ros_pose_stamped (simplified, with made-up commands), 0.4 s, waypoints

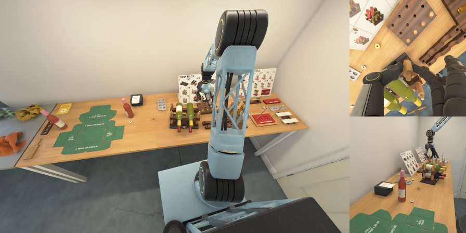R 689 -220 221, -4 -4 -100, -82 -57 5, 17, tips 0 -21 175, 30 100 175, 0 19 177, -30 106 171. Base. Camera 14 186 921, 61 -14 -78, -23 -97 0
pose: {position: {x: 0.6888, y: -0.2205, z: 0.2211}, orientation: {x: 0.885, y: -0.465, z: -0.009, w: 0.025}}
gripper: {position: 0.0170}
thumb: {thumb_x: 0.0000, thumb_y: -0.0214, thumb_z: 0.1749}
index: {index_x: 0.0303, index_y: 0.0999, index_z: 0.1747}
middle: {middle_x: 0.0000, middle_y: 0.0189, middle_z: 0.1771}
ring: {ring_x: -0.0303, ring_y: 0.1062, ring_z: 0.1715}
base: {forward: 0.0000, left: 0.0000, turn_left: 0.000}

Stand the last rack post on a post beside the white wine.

pose: {position: {x: 0.6584, y: -0.1771, z: 0.2257}, orientation: {x: 0.868, y: -0.495, z: -0.016, w: 0.025}}
gripper: {position: 0.0021}
thumb: {thumb_x: 0.0000, thumb_y: -0.0014, thumb_z: 0.1669}
index: {index_x: 0.0303, index_y: 0.0997, index_z: 0.1748}
middle: {middle_x: 0.0000, middle_y: -0.0112, middle_z: 0.1630}
ring: {ring_x: -0.0303, ring_y: 0.1083, ring_z: 0.1701}
